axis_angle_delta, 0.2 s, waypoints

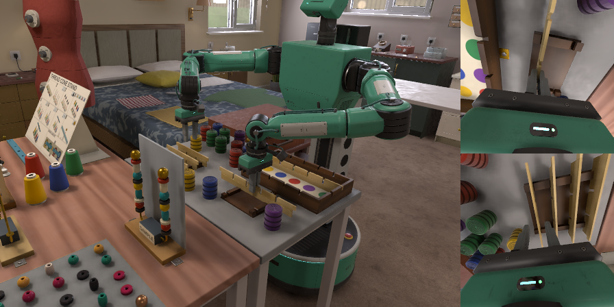R 630 -167 99, 0 0 -100, 100 5 0, 32. L 634 211 44, 0 0 -100, 100 5 0, 4. Base. Camera 1321 891 591, -59 -70 -41, -77 64 4

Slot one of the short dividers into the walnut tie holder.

right position: 0.0 0.0 0.0
left position: -0.2 0.0 4.3; gripper: 0.0
base: 0.0 0.0 0.0
